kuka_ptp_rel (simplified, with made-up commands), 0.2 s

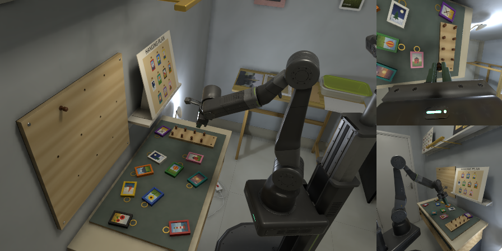R joints 25 16 105 -26 45 3, 393 -298 199, 11 -40 -91, -23 -90 36, 11. Torso joints 419. Base. Camera 574 741 953, -10 -80 -59, -100 8 6

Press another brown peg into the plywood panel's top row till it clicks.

PTP_REL {A1 -6.18, A2 -3.01, A3 1.31, A4 -7.35, A5 -1.29, A6 9.52}
GRIP(0.2)
